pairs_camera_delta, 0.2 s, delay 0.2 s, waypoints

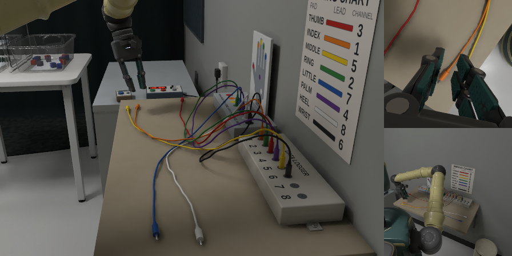R -178 -139 1186, 23 94 24, -91 29 -28, 23. Base. Camera 1219, 0 -92 -38

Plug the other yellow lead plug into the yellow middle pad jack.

position x=-29 y=+21 z=+12 rotation rx=+8.0 ry=+3.5 rz=+13.1 | base forward=+0 left=+0 turn_left=+0.0
